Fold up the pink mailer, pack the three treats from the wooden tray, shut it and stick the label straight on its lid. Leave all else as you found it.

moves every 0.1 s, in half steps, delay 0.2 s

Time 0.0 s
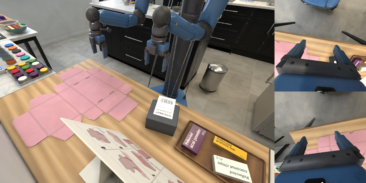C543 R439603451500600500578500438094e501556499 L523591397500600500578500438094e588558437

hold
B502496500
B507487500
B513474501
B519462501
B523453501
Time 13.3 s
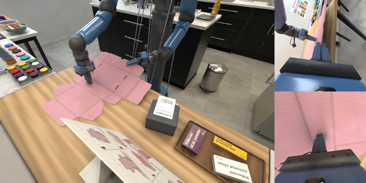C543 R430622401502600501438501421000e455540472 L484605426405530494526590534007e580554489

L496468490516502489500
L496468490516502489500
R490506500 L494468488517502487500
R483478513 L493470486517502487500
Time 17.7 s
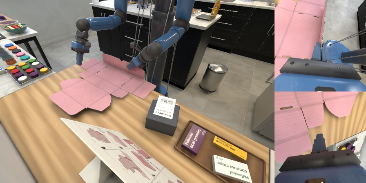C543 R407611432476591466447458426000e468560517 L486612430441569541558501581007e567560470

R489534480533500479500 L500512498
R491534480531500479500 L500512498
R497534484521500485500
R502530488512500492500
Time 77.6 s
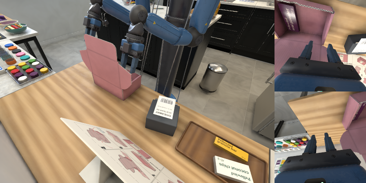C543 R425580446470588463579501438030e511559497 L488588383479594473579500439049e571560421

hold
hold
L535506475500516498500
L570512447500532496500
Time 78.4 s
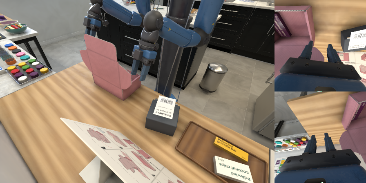C543 R426580445470588463579501438030e511559497 L505591369476595479561498421049e581561424

L580514441498538494500
L582514439498536494500
L584516439500536494500
L584516439500538494500
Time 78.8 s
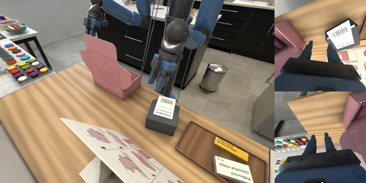C543 R426580446470588463579501438030e511559497 L522594356474596486536497407049e582561426

L584514439500538494500
L582514439500536494500
L582514439500536494500
L584514439500536494500
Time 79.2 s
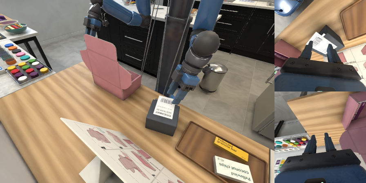C543 R426580446470588463579501438030e511559497 L539597344474596494512497401049e580561422

L584514439500538494500
L584514439500538494500
L584514439500536492500
L584514439500536492500
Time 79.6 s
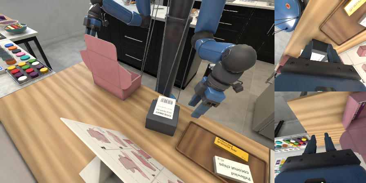C543 R426580446470588463579501438030e511559497 L557600331476597501484497401049e578560410

L584514439500538494500
L584512439500538494500
L584512437498538494500
L578512441498534494500
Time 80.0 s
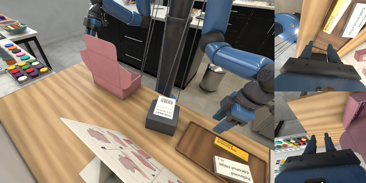C543 R426580446470588463579501438030e511559497 L575604317481598508457499410049e581556394

L549506466500520496500
L516500489
hold
hold
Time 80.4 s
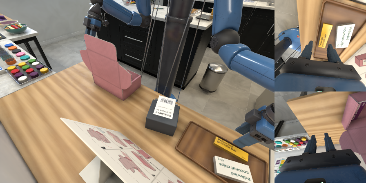C543 R426580445470588463579501438030e511559497 L589606307486598511440500420049e586550380

hold
hold
hold
hold
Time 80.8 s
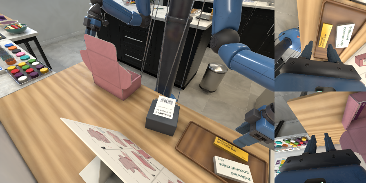C543 R426580446470588463579501438030e511559497 L588605307486598511440500420049e586550380

L500500500
L500500500
hold
hold
L496526490500502500497
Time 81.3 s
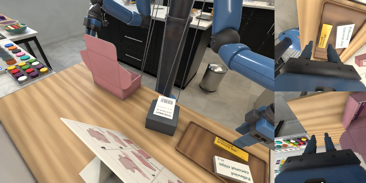C543 R426580446470588463579501438030e511559497 L588606307486598511440500420049e586550380

L491552482
L491550484
L494536490
L498528498
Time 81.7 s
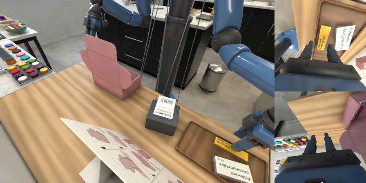C543 R426580446470588463579501438030e511559497 L587613305486598511439501421049e586548377

L500522500498500500497
L496512494
L492504490
L492502490
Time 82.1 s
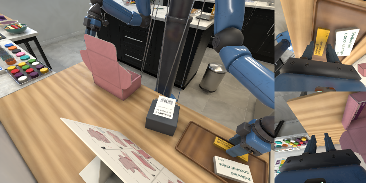C543 R426580446470588463579501438030e511559497 L587618304486598511439500421043e586547376

L496504494
L498508498
L500508500
L500504500
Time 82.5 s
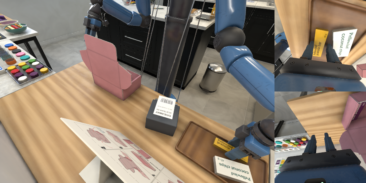C543 R426580446470588463579501438030e511559497 L585619302486599510439500421043e585546374

hold
hold
L500500500500500500497
hold
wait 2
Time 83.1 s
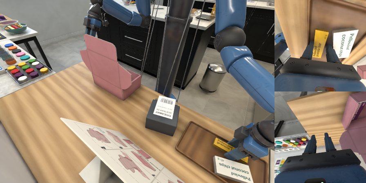C543 R426580446470588463579501438030e511559497 L585621302486599510439500421043e585546374

hold
L500500502500500500497
hold
L500500500500500500497
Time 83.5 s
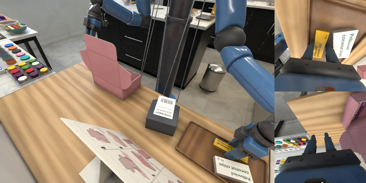C543 R426580446470588463579501438030e511559497 L585621302486599510439500421037e585546374

hold
L500498500500500500497
hold
hold
hold
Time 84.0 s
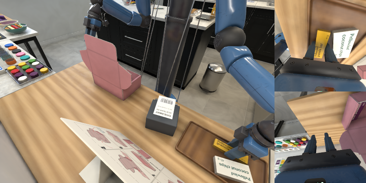C543 R426580446470588463579501438030e511559497 L585621302486599510439500421033e585546374

hold
L504468504
L500440512500496500500
L473440533500486502500
L442452554500476502500
L427458563498472502500
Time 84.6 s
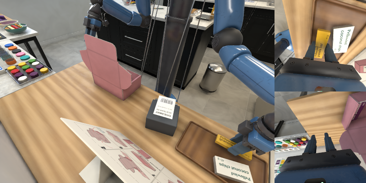C543 R426580445470588463579501438030e511559497 L585612304486599509442499419033e585548376

L423460567498470504500
L421460567498468506500
L423460565500468504500
L423462565500468504500
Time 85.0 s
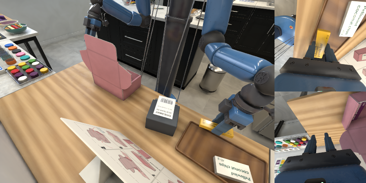C543 R426580446470588463579501438030e511559497 L567602320482598503463496407033e580557397

L423462565498468504500
L423462567498470504500
L423464567500470504500
L423476567502468504500
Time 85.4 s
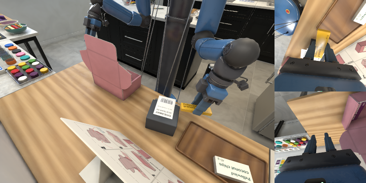C543 R426580446470588463579501438030e511559497 L553595332480598498484494402033e578560408

L421490567502468502500
L419500569504468500500
L419504571504468500500
L419506571504468500500
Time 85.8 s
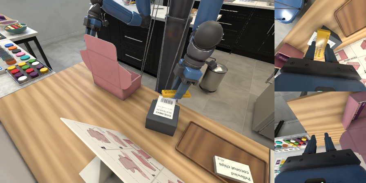C543 R426580446470588463579501438030e511559497 L536590348480598493508494400033e578561419

L419506571506468500500
L419506569506468500500
L419506569504468500500
L419506571504468500500
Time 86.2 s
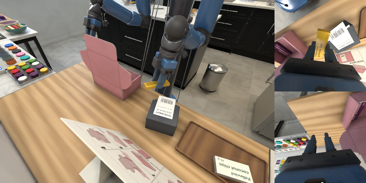C543 R426580446470588463579501438030e511559497 L519592364483598492532497405033e580561424

L419506571506468498500
L415508567504470500500
L414512561502470502500
L412516559502468502500
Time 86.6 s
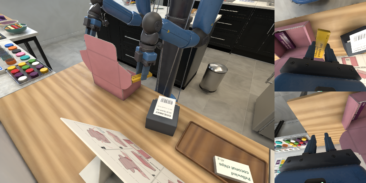C543 R426580446470588463579501438030e511559497 L499593381486599490556499417033e575561421

L410518559500468500500
L410518559500470500500
L416516553500472502500
L449508532500482502500
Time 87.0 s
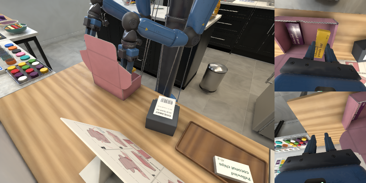C543 R426580446470588463579501438030e511559497 L483597392489599487572499431033e566560419

L484502511
L500500502
hold
hold
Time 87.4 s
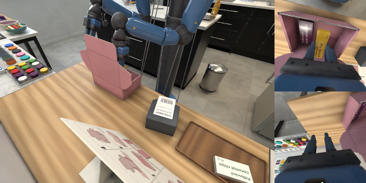C543 R425580446470588463579501438030e511559497 L474598398490598486579499439033e557558420

hold
L488530498
L478562495
L484572495
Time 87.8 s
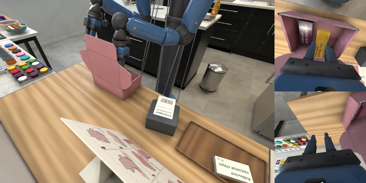C543 R426580446470588463579501438030e511559497 L473601398490598486579500439033e557558419

L494568498
L500558500
L502546500
L500532500
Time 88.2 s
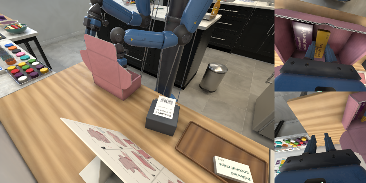C543 R426580446470588463579501438030e511559497 L471616398490599486579500439033e556557419

L500520500500500500504
L500508500
L500502500
hold
